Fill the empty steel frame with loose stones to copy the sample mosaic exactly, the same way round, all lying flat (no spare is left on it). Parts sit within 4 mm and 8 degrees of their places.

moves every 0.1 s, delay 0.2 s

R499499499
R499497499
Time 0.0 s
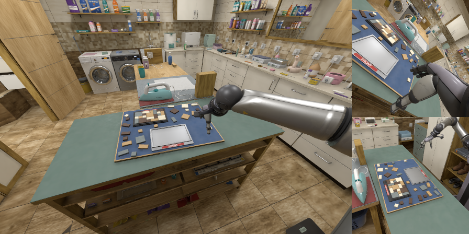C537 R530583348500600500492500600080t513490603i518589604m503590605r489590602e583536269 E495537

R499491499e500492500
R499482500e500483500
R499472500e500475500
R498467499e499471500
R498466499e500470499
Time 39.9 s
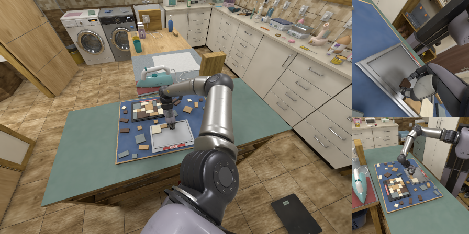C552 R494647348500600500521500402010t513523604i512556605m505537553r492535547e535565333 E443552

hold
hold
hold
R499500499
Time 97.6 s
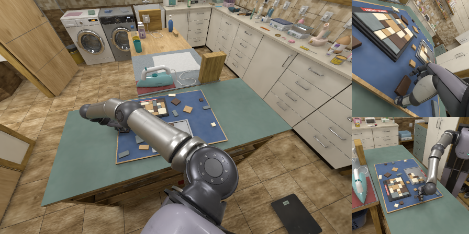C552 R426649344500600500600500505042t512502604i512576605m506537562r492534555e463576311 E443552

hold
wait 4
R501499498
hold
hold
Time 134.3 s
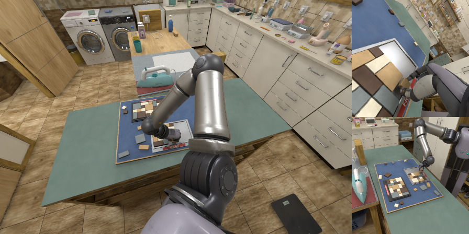C552 R496645326500600500598500521011t513523604i513555605m506538553r492536547e523549332 E443552

R499504501
R499505500
R499505499
hold
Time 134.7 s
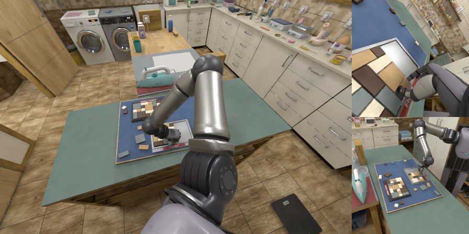C552 R496647327500600500598500521011t513523604i513555605m506538553r492536547e522550332 E443552

hold
hold
hold
Rt501509498i501491498r500501499
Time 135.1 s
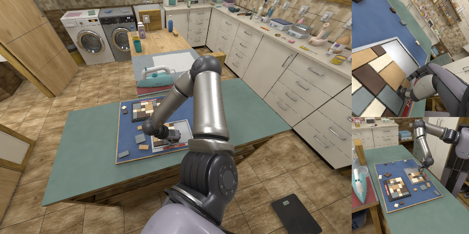C552 R496648327500600500598500521012t512522604i513556605m506538553r492536547e521550333 E443552

Rt500504499i500496499
Rt500499500i500501500r500499500
Rt500498500i500502500r500499501
Rt500497500i500503500
Rt500497500i500503500
hold
Rt500498500m500500501r500500501
hold
R501498499499500504500
R502496499498500509500
R503494498497500514500i500501500m500499503r500499502
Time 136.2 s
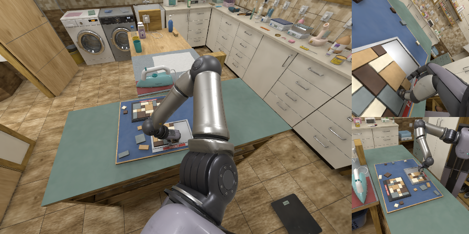C552 R496648327499600500598501521018t512518604i513560605m506538554r492535548e522550332 E443552

R502494498496500517500m500499505r500499504
R498496497497500515500t501499500i500501500m500499506r500499505e541508491
R492498496i500501500m500500505r500499504e523510496
R487499496r500499503
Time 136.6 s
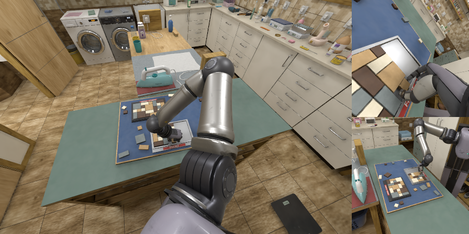C552 R497646327486599497597515520018t512518604i513561605m506537558r492534551e536551330 E443552

R485499497m499500502r500500502
R486500497
R487500497
R491499497
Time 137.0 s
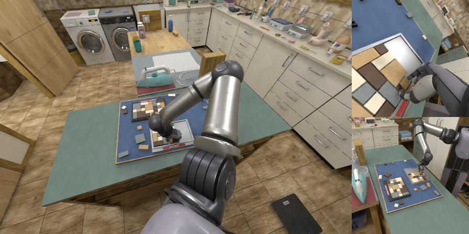C552 R493645326480598496596521520019t513517604i513562605m505537562r492534555e536553331 E443552

R494499498
R499498499
R503497500
R505490501i500498500e516503496
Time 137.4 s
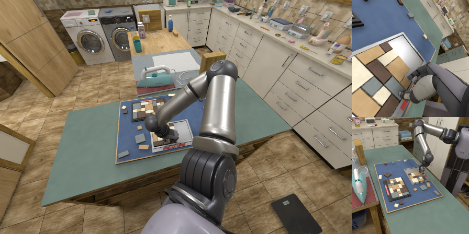C552 R490645325480598496596521520020t513517604i513563605m505537562r492534555e534553331 E443552

R505482501
R504482500
R502487499
hold
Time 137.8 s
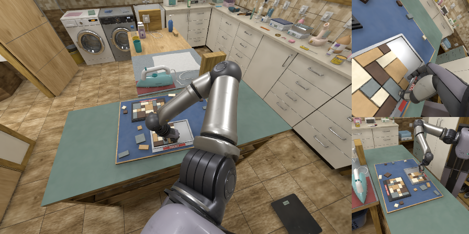C552 R492642326479598496596521520019t513517604i513562605m505537562r492534555e539553330 E443552

hold
hold
hold
R500499508501498499500t500493500i500506500
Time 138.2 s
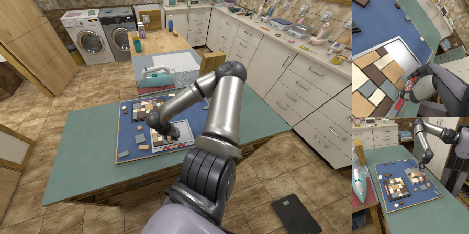C552 R492640326480598496596521520019t513517604i513562605m505537562r492534555e539552329 E443552

R501499518502496499500t500485500i500515500
R502499533503492498500
R503500545504489498500t500490500
R505500558506487497500
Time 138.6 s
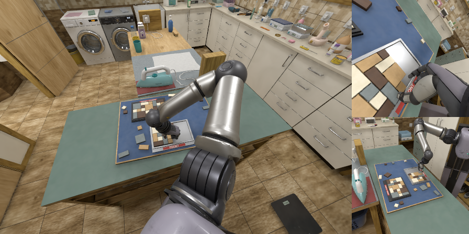C552 R493640330481598497595520524036t513506604i513574606m505537562r492534555e539552329 E443552

R506500568507485497500e499497499
R507500575508483496500e499498500
R507500578509482497500e498502501
R507500578509482497500e495504503
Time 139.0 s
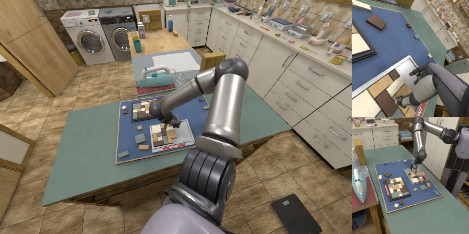C552 R494640349484599500591515539042t513502604i513576605m505537562r492534555e539550329 E443552

R507500578510482498500e497506503
R507500578510482498500
R507500578510482499500
R507500573509482499500
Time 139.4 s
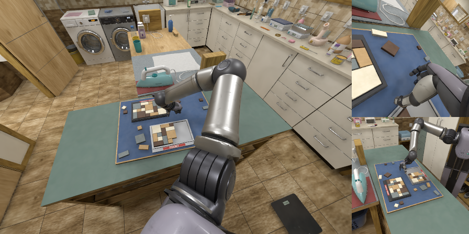C552 R497641377486599507581508558042t513502604i513576605m505537562r492534555e538552329 E443552

R506500565509484499500
R505505552507487500500
R503508539506490500500
R502508524
